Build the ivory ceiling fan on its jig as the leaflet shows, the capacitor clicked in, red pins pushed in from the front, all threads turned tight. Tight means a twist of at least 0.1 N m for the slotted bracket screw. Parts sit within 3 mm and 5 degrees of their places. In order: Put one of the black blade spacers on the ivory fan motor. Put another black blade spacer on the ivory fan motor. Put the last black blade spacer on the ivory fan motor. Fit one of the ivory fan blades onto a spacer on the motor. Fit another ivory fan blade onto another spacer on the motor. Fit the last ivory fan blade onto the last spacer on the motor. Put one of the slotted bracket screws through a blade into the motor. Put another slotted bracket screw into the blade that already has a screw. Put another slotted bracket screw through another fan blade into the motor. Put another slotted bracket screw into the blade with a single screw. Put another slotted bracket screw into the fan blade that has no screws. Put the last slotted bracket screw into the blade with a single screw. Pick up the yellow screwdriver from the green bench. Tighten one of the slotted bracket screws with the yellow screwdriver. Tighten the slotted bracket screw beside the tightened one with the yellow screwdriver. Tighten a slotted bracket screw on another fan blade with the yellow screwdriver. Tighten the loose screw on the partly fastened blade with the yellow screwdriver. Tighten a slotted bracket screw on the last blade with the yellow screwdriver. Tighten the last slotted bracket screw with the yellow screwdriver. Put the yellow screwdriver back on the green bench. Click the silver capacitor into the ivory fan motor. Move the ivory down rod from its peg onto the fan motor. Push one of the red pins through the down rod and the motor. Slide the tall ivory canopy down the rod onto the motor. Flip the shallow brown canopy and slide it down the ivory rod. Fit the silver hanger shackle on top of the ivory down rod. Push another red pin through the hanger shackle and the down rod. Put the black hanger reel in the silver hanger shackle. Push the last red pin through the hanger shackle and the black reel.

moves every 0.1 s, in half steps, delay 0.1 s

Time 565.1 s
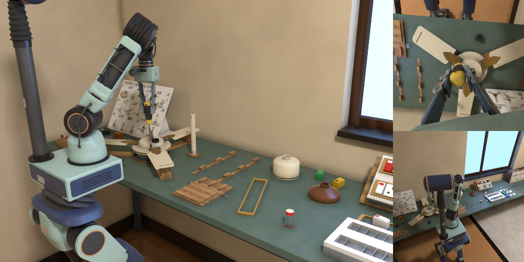C518 R446608662497600496417499556031e452518579

R501502498500610500500
R501502498500610500500
R501502498498610499500
R501502498498610499500
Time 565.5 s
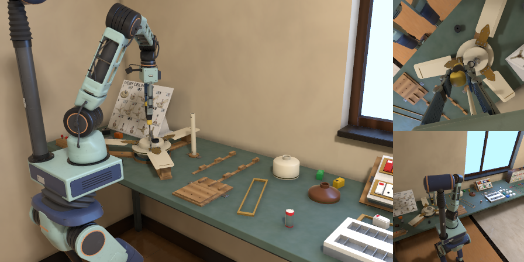C518 R446608661493600500487499599031e437510579

R499502497498608499500
R499502497498610499500
R498502499498610499500
R497502498498610499500
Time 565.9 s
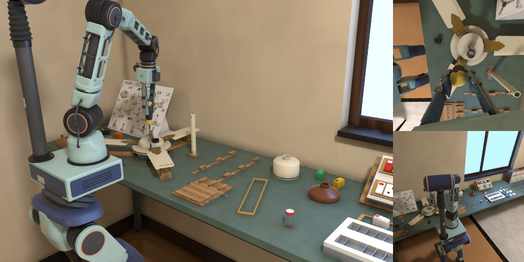C518 R446608661494600505557500582031e425506580

R497502498498610499500
R497502498498610499500
R497502501498608499500
R497502501499610502500
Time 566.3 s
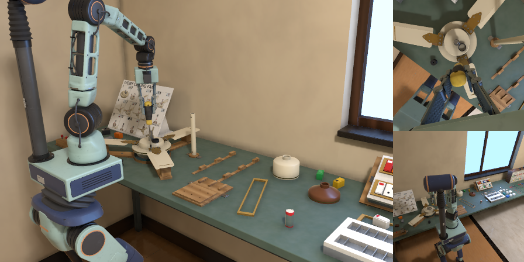C518 R446608661499600508599500513031e412504582

R498502499499612502500
R497502501500612500500
R497502501500610500500
R499502502501610503500
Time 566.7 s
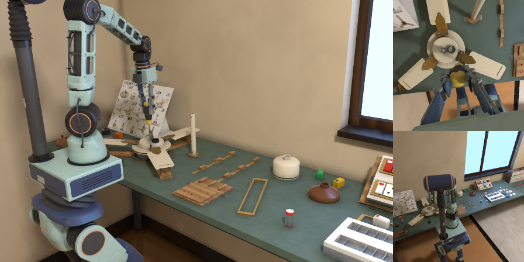C518 R445608661505600506568501427031e409504583

R501502503501610503500
R501502503501610503500
R501502503502610501500e527502506
R501502503502612501500
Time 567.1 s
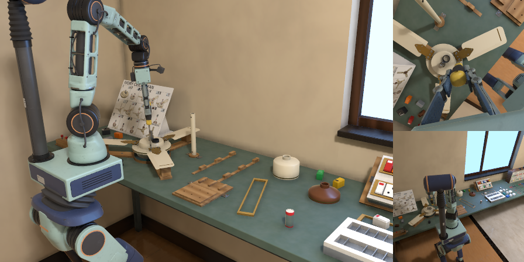C518 R445608662506600501491502400031e413504585

R503502502502612501500
R502502504502610501500
R501502503500612500500
R502502501500610500500
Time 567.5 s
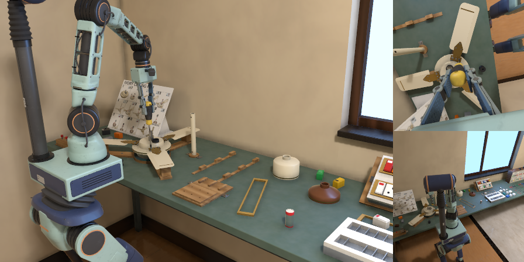C518 R445608662504600496420501441031e418505588

R503502499503610499500
R503502499503604499500
R502502501501566498500
hold
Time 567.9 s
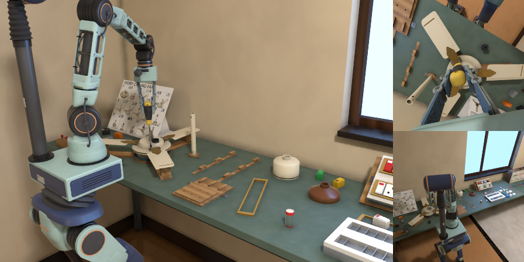C518 R445608662499600495401500513031e418505589

hold
hold
R503496499500500500500
R503492499500492500500
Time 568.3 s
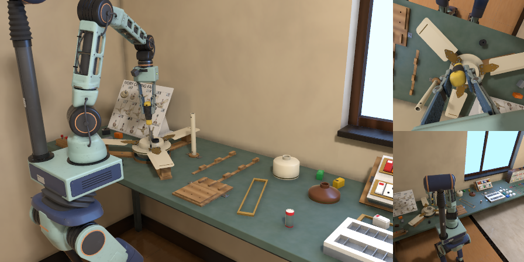C518 R445608662499600495402500518031e418505589

R500492500501452498500
R497496501501412498500e498500492
R497498501498392499500
R498500499498390499500
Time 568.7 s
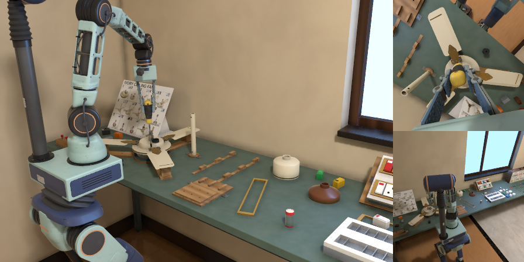C518 R445607662503600496407502463031e417505587

R496500499500390500500
R497500498500390500500
R499500497500390500500
R499500497499390502500
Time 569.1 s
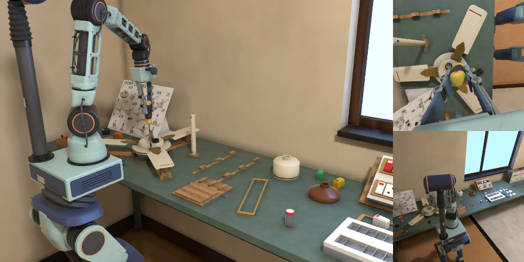C518 R445607662506600500466502406031e413504585

R499498497498390499500
R501498498498388499500
R501498498500388500500
R502500497500390500500
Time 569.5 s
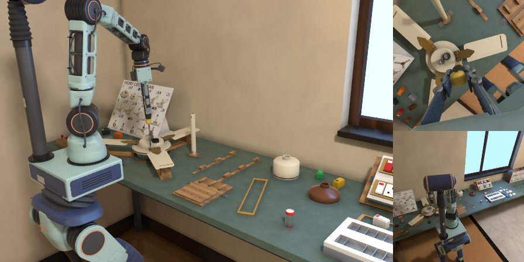C518 R445607661505600505547502412031e409504584

R501500498498388499500
R501500498498388499500
R503500499500388500500e514500497
R503500499500388500500
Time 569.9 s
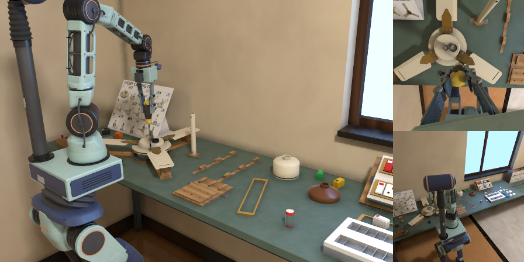C518 R445607661500600507597501477031e409504583

R504500501500388500500
R502500501500388500500
R502498501500390500500e539506495
R502498501501390498500
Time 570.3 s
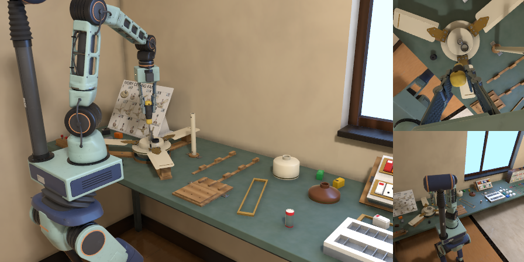C518 R446607661496600505582501557031e417504582

R502500501501388498500
R501500503500390500500e562514493
R501500503500390500500
R503500502500388500500
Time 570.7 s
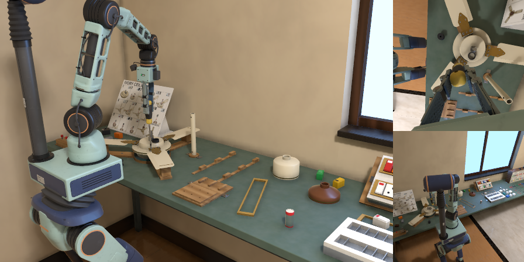C518 R446607661494600501511500599031e429507581

R499500502500390500500
R498500503500390500500
R498500503500390500500
R499500502500390500500
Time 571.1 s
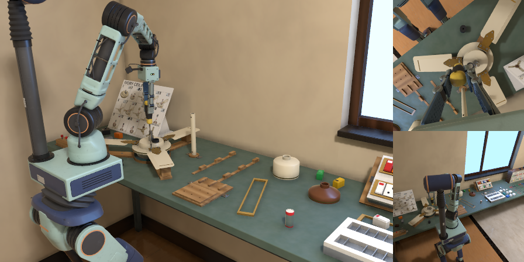C518 R446607662495600497442500581031e439511580

R497500501500390500500
R497500501500398500500
R497504501500438500500e543530500
R499508502500478500500
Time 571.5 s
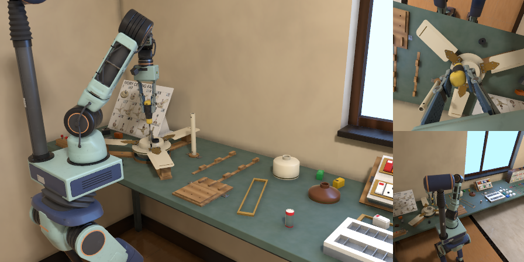C518 R446608662500600495401500515031e454520580

R500506500e514510500
hold
hold
hold
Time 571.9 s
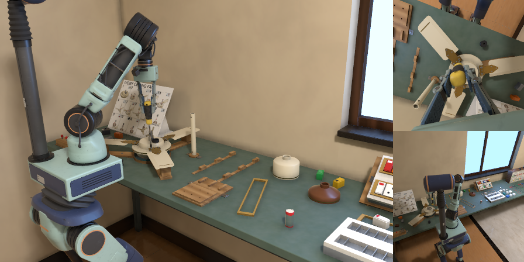C518 R445608662500600495401500513031e456521580

R500492500e504502498
R500480500e508506495
R500466500e510510495
R500460500e506504494
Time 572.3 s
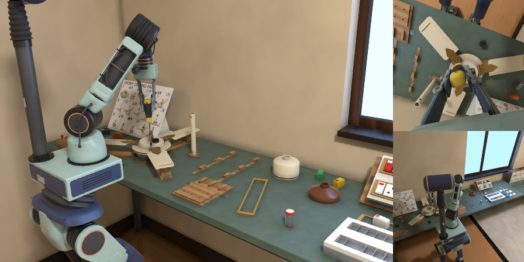C518 R446605662500600495401501513031e457522580

R500466500
R500474500
R500486500
hold
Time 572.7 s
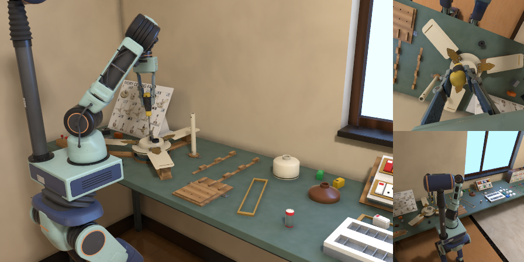C518 R445598662500600495401500513031e457522579

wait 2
B500499500
B499495500
B498490500
R501498498 B497485500
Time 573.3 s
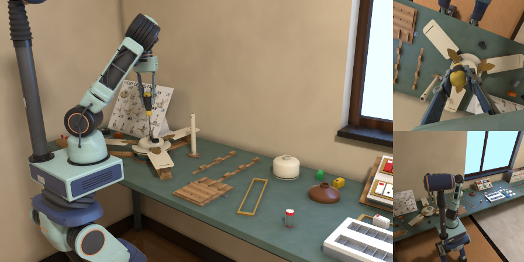C518 R447598660500600494401501513031e458522577

B496480500
B495476500
B494472500
B494469500
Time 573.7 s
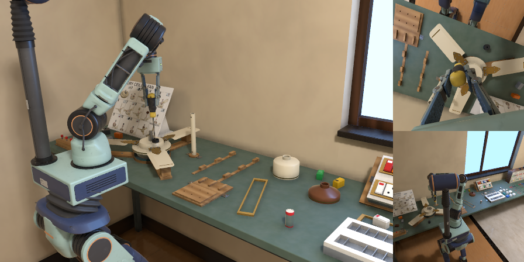C518 R453598652500600495401500513031e465522569

B494467501
B493466501
B493464500
B493464500
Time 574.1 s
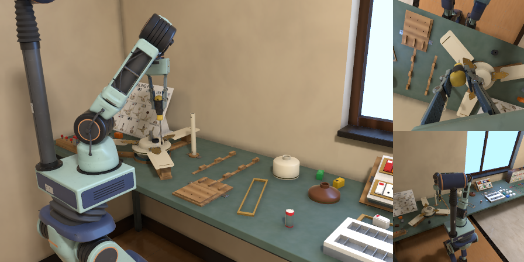C518 R461598641500600495401500513031e472522560

B493464500
B493466500
B493468500
B494471500
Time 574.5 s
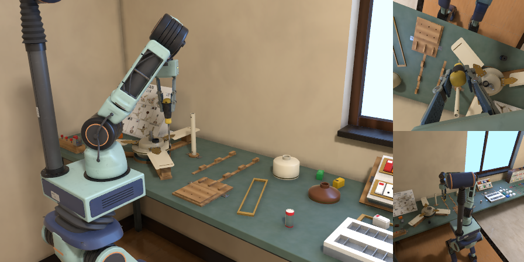C518 R472598627500600495401500513031e483522544

B495474500
B496478500
B497483500
B497487500
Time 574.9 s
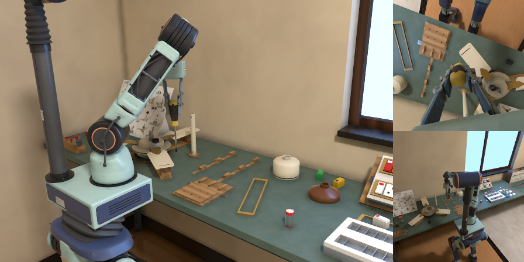C518 R478598619500600495401500513031e490522536

B498492500
hold
hold
hold
